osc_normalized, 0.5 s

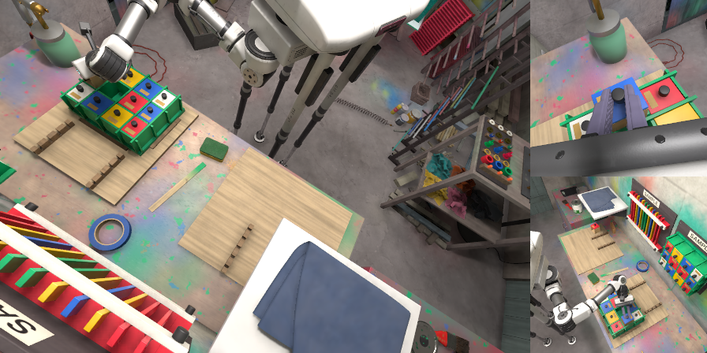R 707 -269 1069, 11 -79 -60, -99 -14 0, 16. Base. Camera 748 466 1753, -38 -16 -91, -78 59 22

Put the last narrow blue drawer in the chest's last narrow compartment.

[0.002, -0.003, -0.312, 0.000, 0.000, 0.000, 0.99, 0.000, 0.000, 0.000]
